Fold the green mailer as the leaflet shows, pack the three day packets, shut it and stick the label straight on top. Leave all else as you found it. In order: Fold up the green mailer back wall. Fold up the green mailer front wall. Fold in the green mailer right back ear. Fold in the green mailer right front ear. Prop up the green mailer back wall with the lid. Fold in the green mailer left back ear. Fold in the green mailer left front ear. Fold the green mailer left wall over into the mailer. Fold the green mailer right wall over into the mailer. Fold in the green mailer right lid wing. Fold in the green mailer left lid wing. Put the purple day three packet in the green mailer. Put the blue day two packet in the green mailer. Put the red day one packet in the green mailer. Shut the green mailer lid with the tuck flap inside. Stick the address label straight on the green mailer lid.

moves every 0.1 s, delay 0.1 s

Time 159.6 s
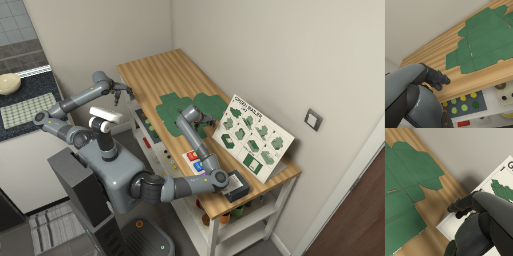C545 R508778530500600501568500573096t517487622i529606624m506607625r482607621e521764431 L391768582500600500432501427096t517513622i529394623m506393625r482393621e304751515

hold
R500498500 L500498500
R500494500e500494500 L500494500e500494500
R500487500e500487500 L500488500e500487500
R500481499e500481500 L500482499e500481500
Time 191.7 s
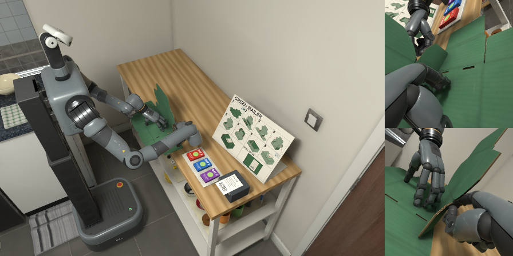C545 R474805548480587545464451580000t535578595i530613619m506540565r487537560e422762462 L437809563509598516407503536096t517513621i529397624m506393625r482393621e332768609

Li500495498
R500500499i500501500 L499507501501500503500
Li501495498
Ri500499501
Ri500499500 Li501495498
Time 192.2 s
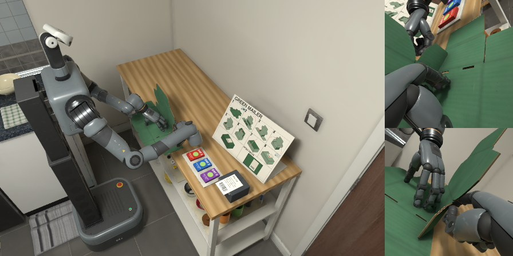C545 R474804548479587545464451580000t535578595i530615618m506540565r487537560e422762462 L437809563508598516407502536096t517512621i529395624m506392625r482393621e333768609

Ri500499500 Lt500499500
Ri500498501 Li501495498m500499500
Lt500498500
Ri500498501 Lm500500499
Ri500496501 Lt501497501
Ri500496502 Lt501496501m500501500
Ri500496502 Lm500502501
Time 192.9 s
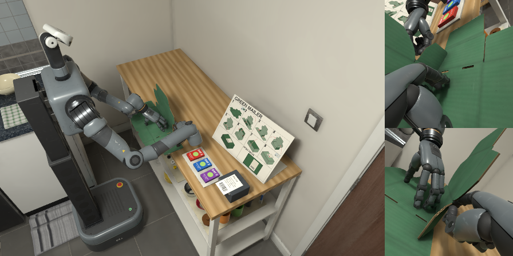C545 R474804548479587545464451580000t535578595i530613619m506540565r487537560e422762462 L436809564508598516407501536096t517512621i529393623m506391624r482393621e333768609

hold
R502502501i500497501 Li500498499
R509507505502501500500 Lm500503501
R518512508504502501500
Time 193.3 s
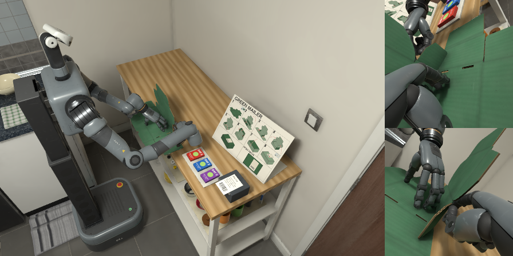C545 R474805548479587545465451580000t535578595i529609621m506540565r487537560e423762464 L436809564507598516407501536096t517511622i529393623m506391624r482393621e333768609

R521513501502506501500 Li500499499m500504501
R519511490498510499500
R516506475495512498500i500501500 Lm500504501
R515500465493513498500i500501499
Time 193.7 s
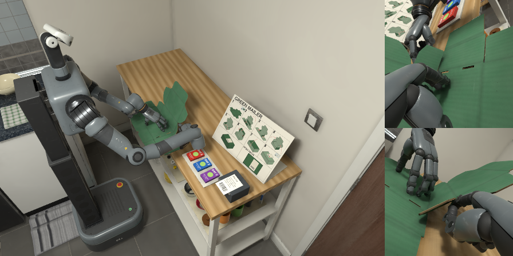C545 R482809548483586547472449582000t535578595i529608621m506540565r487537560e424761466 L437809563508598516407501536096t517511622i529394623m506392624r482393621e333768609

R515498461492514498500i500501499
R514498461492513498500i500501499 L499506501
R503496464493508498500e486496467 L495497502m500504501
R489494468492502498500i500501500 L491487502500499501500t501494501i500501500m500508501r500503500
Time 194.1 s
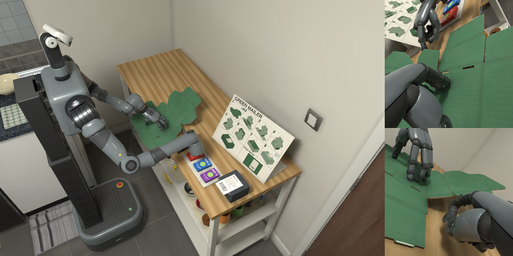C545 R488809531494591540488460591000t535578595i529609620m506540565r487537560e419762453 L437809563508598516407501536096t517511622i529394624m506392624r482393621e333768609

R474490472492497498500 L487484501498493497500t500499501m500504500
R464487474492493498500 L482487500497487494500t499499501i500502500r500504500e474505493
R461487475491491499500 L479492501496485492500t499501501
R462488478491491499500 L479494501496484492500t499498501i500499500m500501500
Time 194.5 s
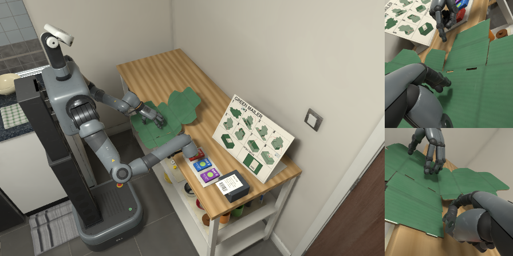C545 R479805518496596529484471594000t535578595i530610620m506540565r487537560e411759439 L431804564510599514404506526092t517508623i528400625m506398625r482397621e326769608

R469494500493493499500 L480495501496484492500t500496501m500500499r500503500
R475500526494495499500 L480495500496484492500t500489502i501500500m500501500r500505500
R478502541494496499500 L480496501496484492500t500497500i500502499m500504500r500504500
R479503543494496499500 L480496501496484491500t500498499m500505500r500505500
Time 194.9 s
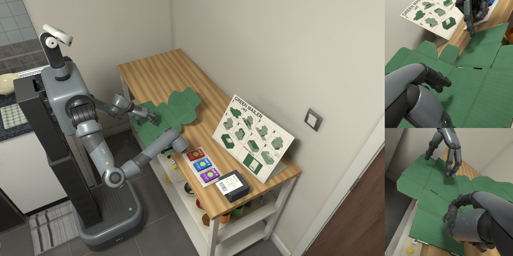C545 R464803520496599516474484595000t535578595i530610620m506540565r487537560e408758434 L422801564520597511402520499085t517501625i528401626m506399625r483401621e307772598

R479502542495496499500 L480496500496484491500i500501499m500505500
R478502541495496498500 L480496499496485492500t500498499i500503499m500505500r500505500
R479504538496496498500 L482499498497485492500t500497500i500505500m500505500
R482506535497497499500 L485503497499485491500t500495500i499505500m500505500r500505500e479496478
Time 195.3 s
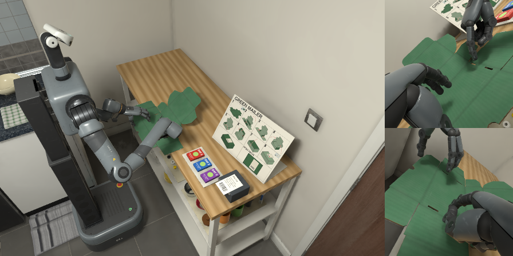C545 R455804538498600507467492594000t535578595i530610620m506540565r487537560e413761443 L413799564530595511408532475078t517500623i528405625m506406625r483407621e293770587

R487510526498499499500 L488507494502487491500t500497500i500502500m500501500
R492514516 L490510492503488492500t500488501i500506501m500502500r500505500
R496516507 L492512490504488492500t500496500i500504500m500504500
R499516502 L493513489505489492500i500505500m500505500
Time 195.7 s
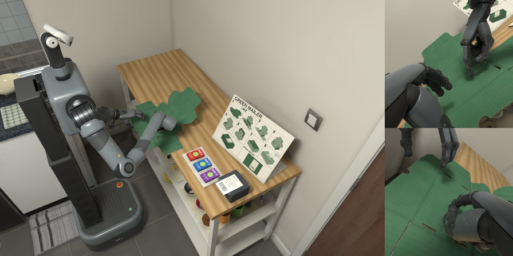C545 R450808547498600504466495594000t535578595i530610620m506540565r487537560e414763448 L409801562538591518418542461069t517495624i528409625m506409625r484411621e289769581

R499511500 L496509492503493494500t500496500i500502500m500502500r500501500
Lt501484499i499508500m500505500
R499508500i500497502 L501501503t500501500i500501500m500501500
Ri500496502
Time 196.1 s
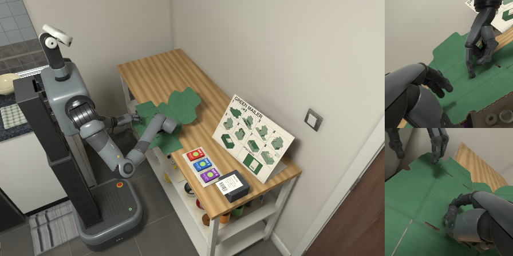C545 R450810547498600508466492594000t535578595i530612619m506540565r487537560e413764449 L407805559543586526427551454051t517483624i527417625m506415625r484413621e289770577

hold
R499508500
Ri500496502 Lt500502500i500499500
R499508499i500495502 L501500502
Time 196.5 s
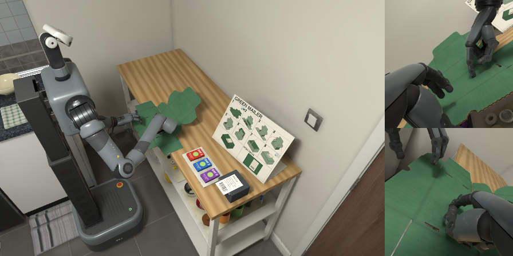C545 R450810548498600508466491594000t535578595i530612620m506540565r487537560e413764449 L407805559543586526427550454061t517492624i527415625m506414625r484413621e289770577

hold
hold
hold
Ri500495502 L502508501t500498500i500502500m500502500r500502500
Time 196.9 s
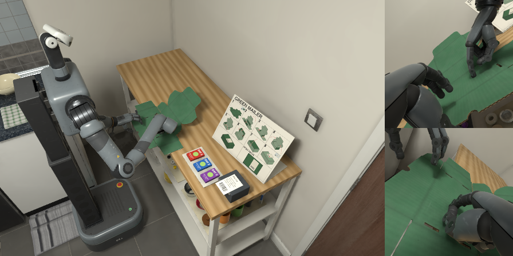C545 R450810548497600508466491594000t535578595i530611620m506540565r487537560e413764449 L407805559543586526427550454062t517492624i527414625m506414625r484413621e289770577

L503516501t500496500m500501500r500504500
L507515503t501486499i499508500m500504500
Ri499494502 L511510506500501500500t500499500i500501500m500501500
L516505508t500490499i500507499m500505499r500501500
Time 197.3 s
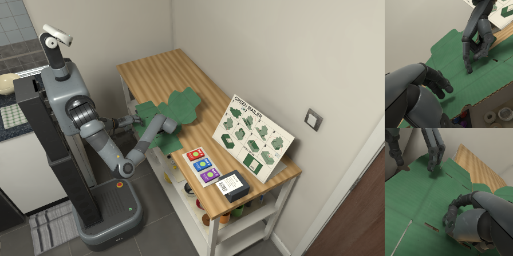C545 R450810548498600508466491594000t535578595i530611620m506540565r487537560e413764449 L409810560543586526427550454050t517485624i527419625m506416625r484417621e291771577

L518500510499500501500t499506500i500498500m500499500r500499500
L516492509497499505500m500499500
Ri499494502 L512484507494500510500m500499500r500501500
L511483507492500513500t501501500i500497500m500499500r500499500
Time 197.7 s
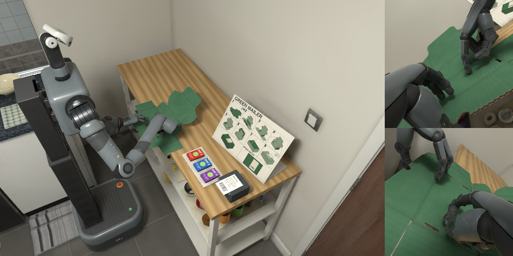C545 R450810548498600509466491594000t535578595i530611620m506540565r487537560e413764449 L414809563540588525425547454057t516491623i527419625m506417624r484416621e295773576

Ri499493502 L512486507491500514500t502499501i500497500m500497501r500498500
L513490507490500515500t502497501e525508492
Ri499492503 L513493507490500516500i500497500m500497500r500497500e534509507
L513495506490501517500t502492501i500498500r500498500e540509517
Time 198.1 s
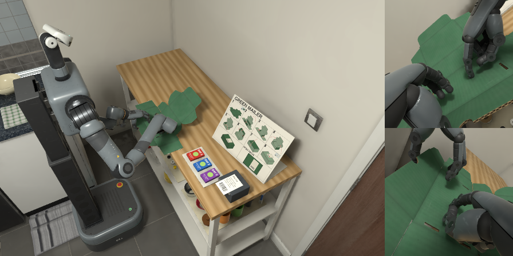C545 R450810548498600508467491594000t535578595i530611620m506540565r487537560e413764449 L418804565522597513418525449068t516500623i527415625m506415625r484415621e301775570

L513496507489501517500i500498500r500498500e543507522
Ri499492503 L514497507489500517500t503490501m500499500e544504523
Ri499491503 L514499507490500517500i500498500m500498500r500498500e544500524
L514501507490500517500t503489501e542497524
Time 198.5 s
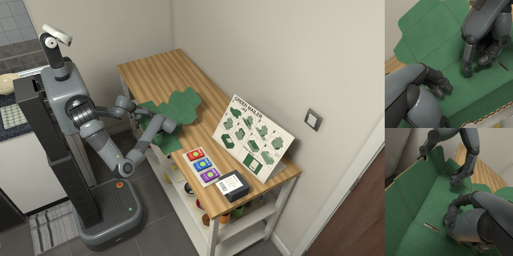C545 R450810548498600508467492594000t535578595i530611620m506540565r487537560e413764449 L422802567495600496415493448071t516500623i527413625m506413625r484413621e323778581

L513503507490500517500i500498500m500498500r500498500e539495523
L512505506491500516500t503488501e535493520
Ri499491503 L510508506492499514500e529493516
L507511504494499510500t504487501e518494512
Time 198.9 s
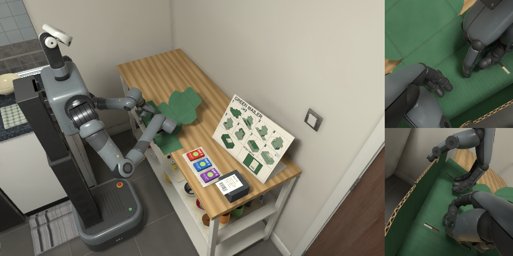C545 R450810548498600508467491594000t535578595i530611620m506540565r487537560e413764449 L425802569474595484418469451072t516500623i527411625m506411625r484411621e335776588

L504512503497500506500e508496509
L501510502499500503500e503498505
Ri499490504 Lt501493501
Lt500495501i500496500
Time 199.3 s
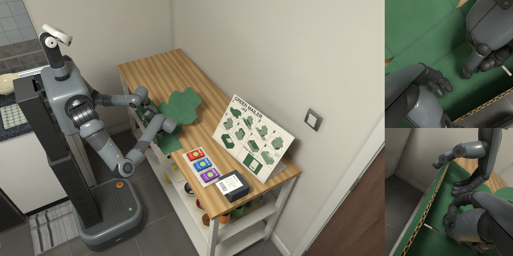C545 R450810548498600508467491594000t535578595i530611620m506540565r487537560e413764449 L427804569466592478422460453063t519492624i527414625m506412624r484411621e340774592

Lt500497501
Lt499498500i500495499m500498500
R500508498i499491503 Lt499499500
R500499497 L499510501500500501500t499500500i501494500
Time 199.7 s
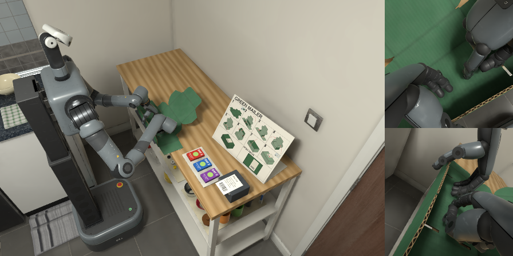C545 R450810548498600509467491594000t535578595i530610621m506540565r487537560e413764449 L427804569467592479421460453062t518491624i527414624m506412624r484411621e340774592

R502486496 L498510500501500498500t499500500i501493500m500497501
R513478491500500500500i499492502 L497510500501500498500t499500500
R527477483507503502500i500502499 Lt499500500i501491500m500495501
R538482476511505504500i501507497e497495488 Li501491500
